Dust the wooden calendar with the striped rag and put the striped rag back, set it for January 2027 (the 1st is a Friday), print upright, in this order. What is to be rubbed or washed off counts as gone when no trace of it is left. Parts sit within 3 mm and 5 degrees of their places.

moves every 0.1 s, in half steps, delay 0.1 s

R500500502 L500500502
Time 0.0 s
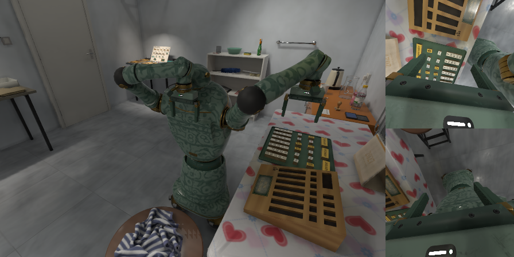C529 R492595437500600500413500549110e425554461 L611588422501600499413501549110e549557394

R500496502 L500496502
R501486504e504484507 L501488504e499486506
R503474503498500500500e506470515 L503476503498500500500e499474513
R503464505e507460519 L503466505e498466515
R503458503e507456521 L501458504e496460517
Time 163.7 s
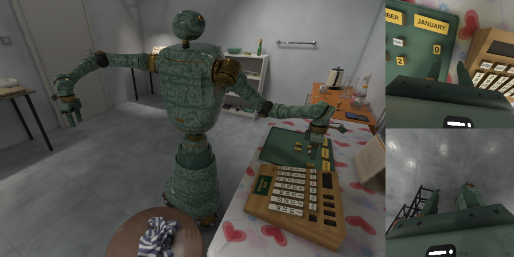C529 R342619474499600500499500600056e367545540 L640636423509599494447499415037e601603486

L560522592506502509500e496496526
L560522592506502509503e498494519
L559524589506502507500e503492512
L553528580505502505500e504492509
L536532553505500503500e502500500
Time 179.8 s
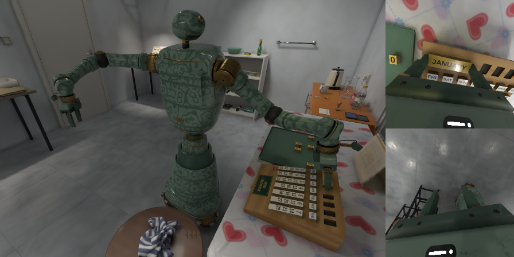C529 R342619474499600500499500600056e367545540 L633637385522597486450499413095e603601460

hold
L500502500500500502510
L500502500500500502509
hold
hold
hold
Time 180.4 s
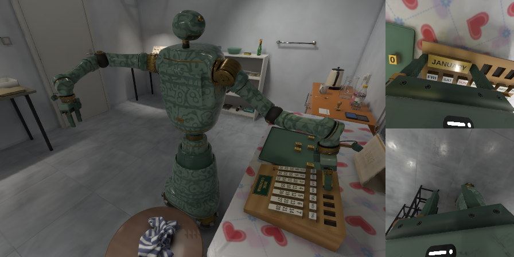C529 R342619474499600500499500600056e367545540 L633638385521597487450499413104e603601460

hold
L499482502
L494466510
L496460534500498502500
L505464563501494506500
L517486586504492509500
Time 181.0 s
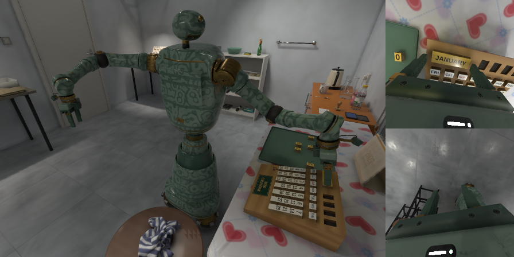C529 R342619474499600500499500600056e367545540 L632632388521597487450499413104e604600462

L525508603507492511497e495510571
L529520608507494511500e487516573
L529522610506494509484e485512574
L531520610506494509500e485508572
L531520610504494509487e481504566
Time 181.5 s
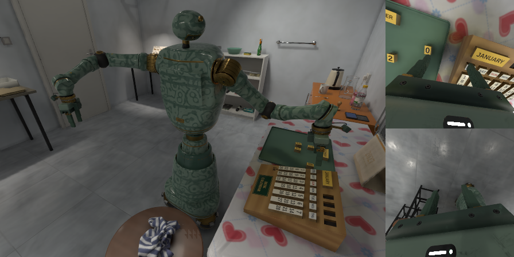C529 R342619474499600500499500600056e367545540 L638633414513599492456498410087e602603481

L531520610504494509500e478504563
L531520608506494507488e479502557
L531520608506494507500e479502550
L531518608504494507488e480500546
L532518605504494507500e481498540
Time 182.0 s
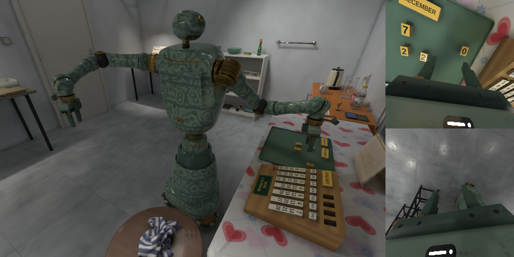C529 R342619474499600500499500600056e367545540 L646638444506600496461498408062e596604497

L532518603504494507488e484496535
L529522602506496507500e486496528
L527526594505496505500e488500519
L517530562
L507532527
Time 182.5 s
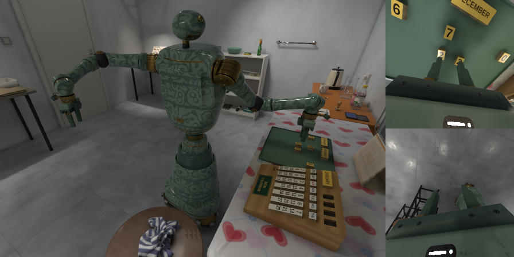C529 R342619474499600500499500600056e367545540 L654644471499600499465499406038e592603506

L503524505
L502512500
L500502498500500500500
L500500500
hold
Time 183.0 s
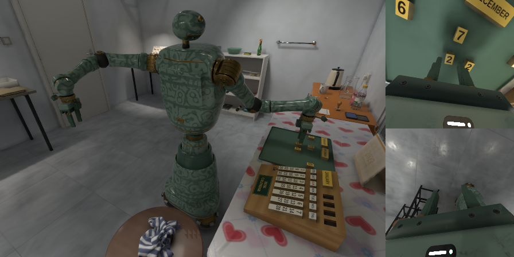C529 R342619474499600500499500600056e367545540 L655649475499600499466499406038e591605505

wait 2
L498514500500498500500
L497528503500496500500
L497532503
L498528500
L500516500
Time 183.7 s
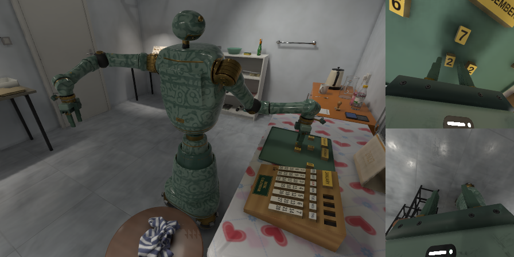C529 R342619474499600500499500600056e367545540 L655653475499600499467499405038e589607504

L500508500
Le499504494
hold
hold
L502498501500500500476
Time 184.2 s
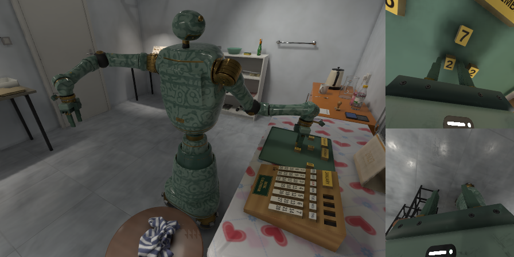C529 R342618474499600500499500600056e367545540 L654656475499600499467499405038e589608503

hold
hold
hold
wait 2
L500482500500500500490
L499464496
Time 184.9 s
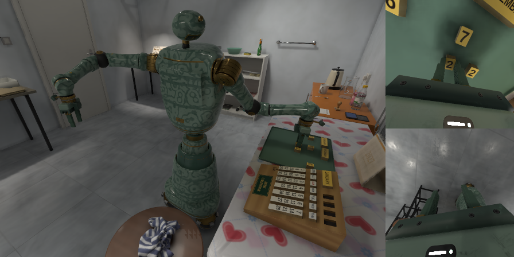C529 R342619474499600500499500600056e367545540 L655656475499600499467499405021e589608503

L493444479500502498500
L483436455499504496500
L474448428497504495500e511494495
L467466407496506493500e509504479
L464474396496506493500e511506470
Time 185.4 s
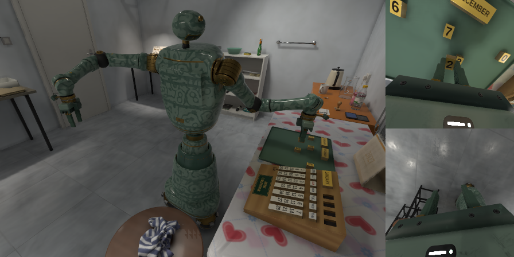C529 R342619474499600500499500600056e367545540 L651642466503600498465499406021e591605505

L464476396494506493500e517502467
L464476396494508493500e520500464
L464476396494508493500e522498457
L464476394496508491500e523496451
L464478396496506491500e522496445
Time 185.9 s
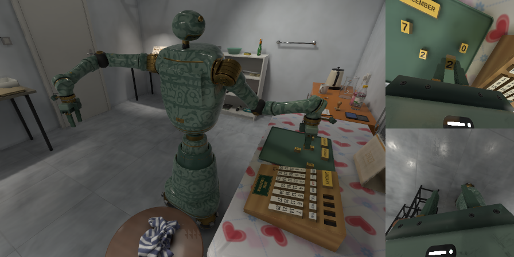C529 R342619474499600500499500600056e367545540 L642636438510599495459499409021e596605495

L464480396494506491500e520496439
L466480395494508491500e521496433
L466482395494506493500e519492427
L466484397497504497500e518486421
L466484395497504497500e514482416
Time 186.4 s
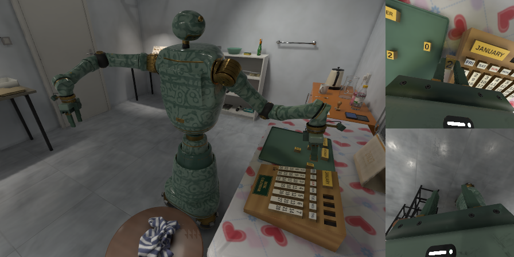C529 R342619474499600500499500600056e366545540 L632631409517598490454499411021e602603478

L466488395497504497500e508482416
L466490395497504497500e503480413
L466492395497504497500e497478414
L466496395495504497500e492476416
L473502406495504497500e488478425
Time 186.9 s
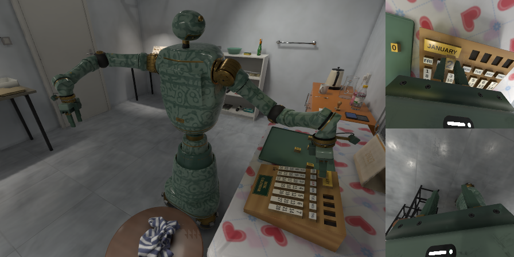C529 R342619474499600500499500600056e367545540 L623628380520597489451500413021e604598455

L486514435e488488451
L499526469
L504524491498500500500
L503518497
L502510500
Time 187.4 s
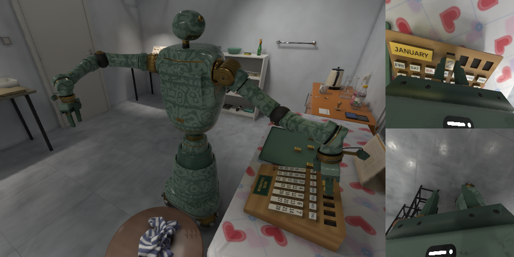C529 R342619474499600500499500600056e367545540 L620632366522597487450499413021e602595443

hold
L500502502
hold
hold
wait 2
L500500500
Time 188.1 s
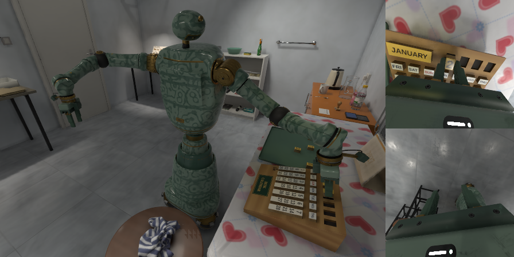C529 R342619474499600500499500600056e367545540 L620634366522597487450499413021e601595443

L501504498
L501508498
L502510500
L502510500
L502508500
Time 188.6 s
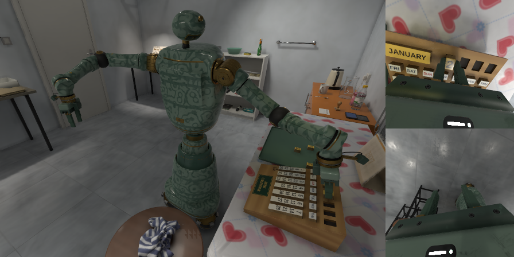C529 R342619474499600500499500600056e367545540 L620636365522597487450499413021e601595443

L502508500
L502506500
hold
hold
L502500500500500500510
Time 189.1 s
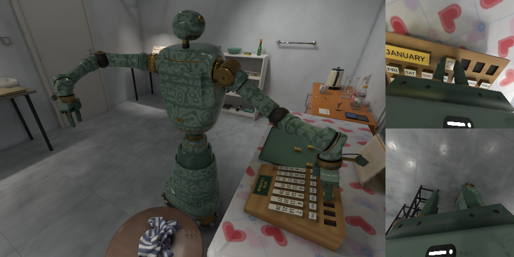C529 R342619474499600500499500600056e367545540 L621637365522597487450499413021e601596443

L502500500500500500504
L500500500
hold
hold
hold
L497484503
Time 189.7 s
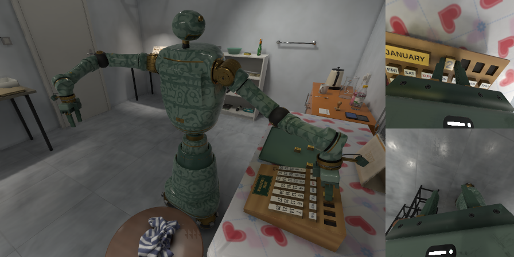C529 R342619474499600500499500600056e367545540 L621637365522597487450499413025e601596443

L495466512
L503460538500500502500
L517468568503498503500
L530486589503498505500
L537502602504498507500
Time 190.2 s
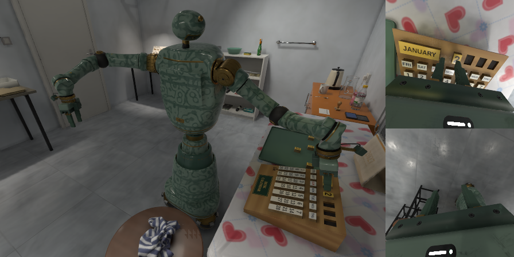C529 R342619474499600500499500600056e367545540 L621630372521597487450499413025e603596449

L543512607506498507500
L543514607506498507500e497520579
L545518606506498507500e492520576
L545522606506498509506e491514572
L546528604507496513500e493508564
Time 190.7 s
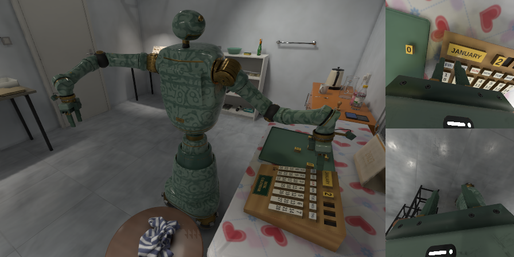C529 R342619474499600500499500600056e367545540 L632632400515598490452499412025e603602470

L547536600510494516507e492504549
L545546590511494518500e494504532
L542552578511494518500e495504520
L526548547e493508506
L512540522e487514497
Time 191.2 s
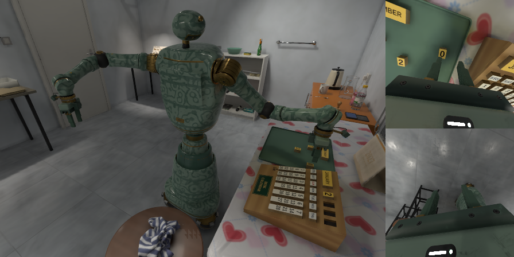C529 R342619474499600500499500600056e367545540 L644643425500600498456498410038e601604482

L503524505502500500500
L500512502
hold
L500500500
hold
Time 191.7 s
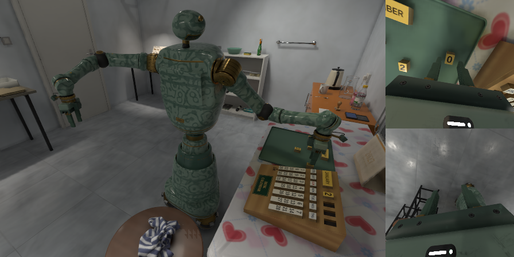C529 R342619474499600500499500600056e367545540 L646649428499600500456499410038e599606482

hold
hold
L498514500
L496526501
L498530500
L500526502
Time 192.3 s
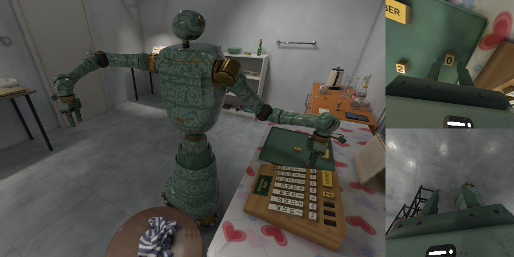C529 R342619474499600500499500600056e367545540 L645652428499600500456499410038e598607481

L500516502
L500506500
L500502500
L500500500
hold
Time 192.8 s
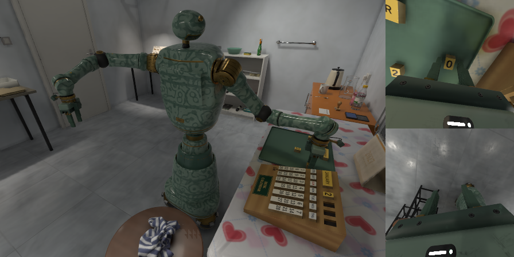C529 R342619474499600500499500600056e367545540 L645656428499600500456499410038e597608481

L500498500500500500476
hold
hold
hold
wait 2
L500482500500500500490
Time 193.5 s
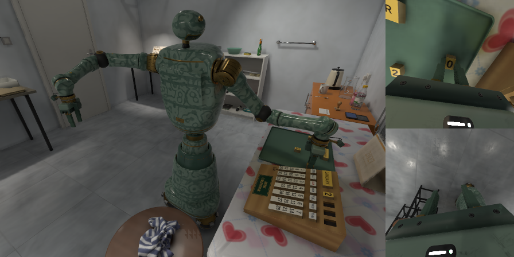C529 R342619474499600500499500600056e367545540 L645656428499600500456499410021e597608481

L500462498500500498500
L492436485497500495500e514488505
L482420467496502491500e519482502
L468422444493504487500e518482491
L459434424490506484500e513488478
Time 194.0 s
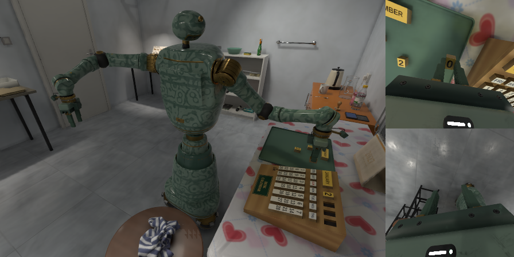C529 R342619474499600500499500600056e367545540 L643641423505600497455500410021e600605482

L455450410489506482500e511492462
L455464402492506485500e510492448
L454474398493504489500e510488434
L454480398e509484426
L454486396497502497500e505482420
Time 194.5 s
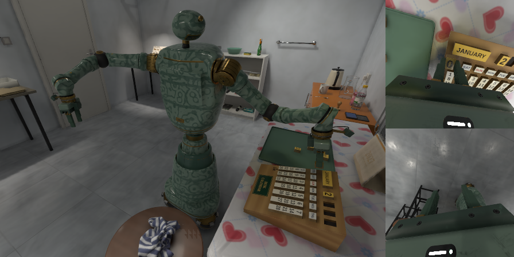C529 R342619474499600500499500600056e367545540 L630630398518598490451500413021e603602471

L456490396497502497500e500480416
L456494396495502497500
L455496394495502497500
L458498397
L462504404497500497500
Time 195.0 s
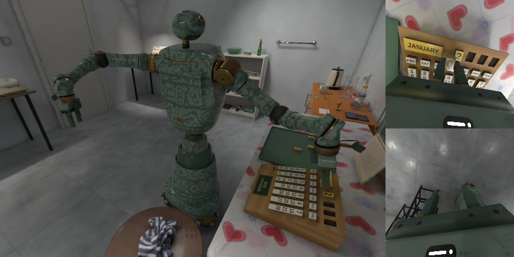C529 R342619474499600500499500600056e367545540 L618629369521597488450500413021e603595448

L480516437
L497526470
L503526489
L503518497
L502510500
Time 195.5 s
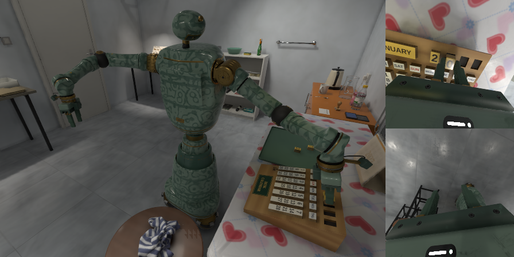C529 R342618474499600500499500600056e367545540 L615633357522597487451500413021e600591436

hold
L500502502
hold
hold
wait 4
L500502500
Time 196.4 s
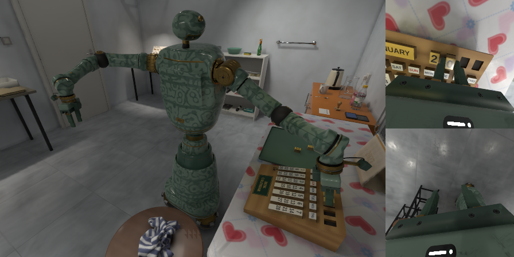C529 R342619474499600500499500600056e367545540 L615634357522597487450500413021e600591436

L502506500
L502508500
L502510500
L502508500
L502506500
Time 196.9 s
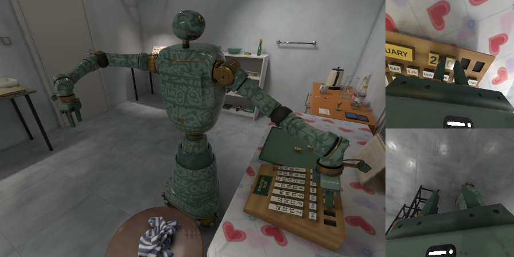C529 R342619474499600500499500600056e367545540 L616637357522597487450500413021e600592436

hold
hold
L500502500500502500510
L500502500500502500504
hold
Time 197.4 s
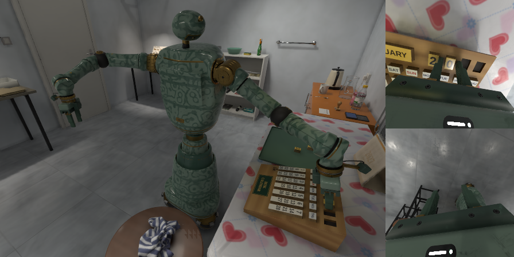C529 R342619474499600500499500600056e367545540 L616637357522597487450500414031e599592436

hold
hold
hold
L497484503
L494468510
L499462531500498502500
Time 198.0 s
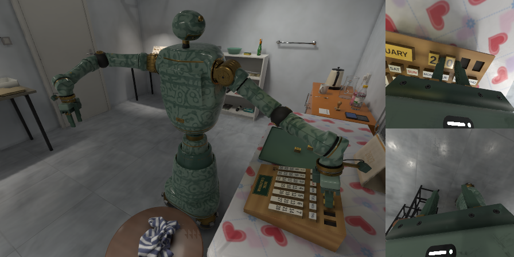C529 R342619474499600500499500600056e367545540 L615635357522597487450500414025e600592436

L508466558501498504500
L518482582503500503500
L528500598503500505500e509536578
L531512601503500505500
L532514603505500505500
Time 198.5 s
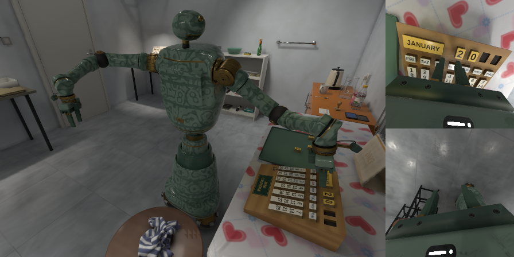C529 R342619474499600500499500600056e367545540 L619630376518598487450498413025e603596449

L532514603505498505500
L534514605505498505500e496520585
L534514603503500505500e491518580
L532514603503500505500e487516580
L532516603505498505500e486510578
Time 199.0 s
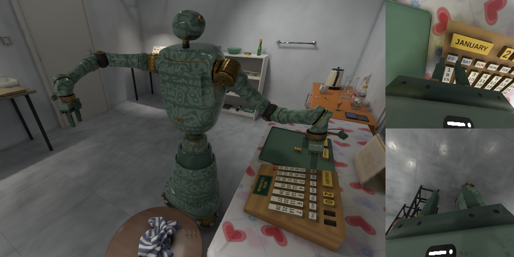C529 R342619474499600500499500600056e367545540 L628634403514599490450498413025e603603472

L534516603506498507505e485506572
L534516603506500507500e481504566
L533516601506500509500e480502563
L533518601506498509500e481500556
L533518599506498509505e479500550
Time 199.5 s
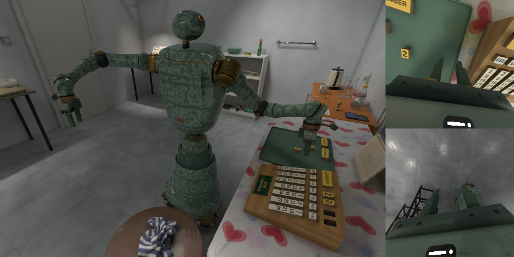C529 R342619474499600500499500600056e367545540 L636638431507600494451498413030e598605492

L535518601506500507500e480498546
L535518599506500507503e481496540
L532522595506498509500e483498531
L527526584506498507500e485502522
L517530553503500503500e485510508
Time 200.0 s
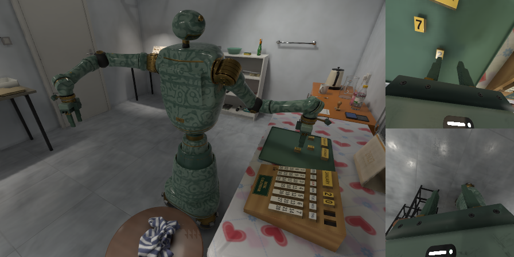C529 R342619474499600500499500600056e367545540 L645643457500600499452499412038e592605503

L508530525e486514495
L503522505e492512492
Le496508493
L500502500
hold
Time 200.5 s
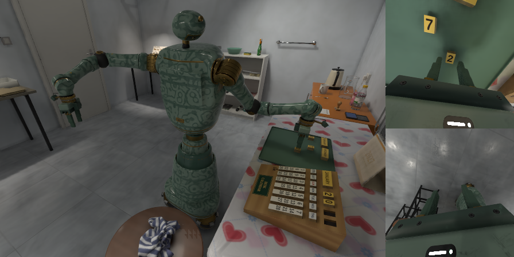C529 R342619474499600500499500600056e367545540 L647649462499600499452499412038e589607503

hold
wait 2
L500514498500498500500
L501528498
L501532498
L500526500
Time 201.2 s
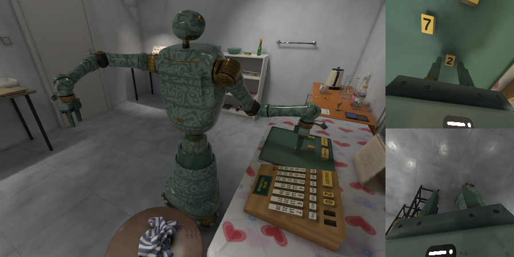C529 R342619474499600500499500600056e367545540 L647653462499600499453499412038e588609502

L498516500
L500506500
hold
hold
L500500500500500500476
hold
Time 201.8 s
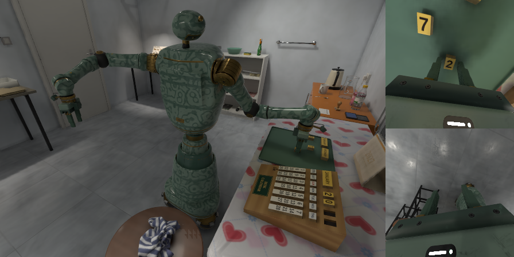C529 R342619474499600500499500600056e367545540 L647656462499600499453499412038e587610501

hold
hold
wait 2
L500484502500500500490
L500466498
L496446484
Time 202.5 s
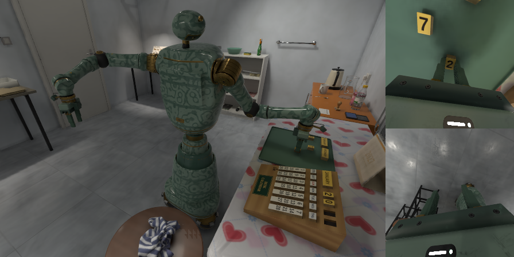C529 R342619474499600500499500600056e367545540 L647655462499600500453499412021e587610501

L487434464497500497500e524476506
L478444435496500493500e519486493
L468462413494502491500e517496477
L466474403494502493500e519500469
L465474401494502491500e521500462
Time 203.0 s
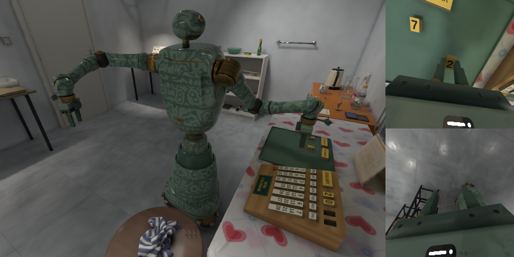C529 R342619474499600500499500600056e367545540 L642641449504600497452500412021e592606501

L466476403494502491500e520500456
L465476401494500491500e521498450
L465478401494500491500e521496443
L465480401494502491500e520496439
L467482401494502493500e521494433
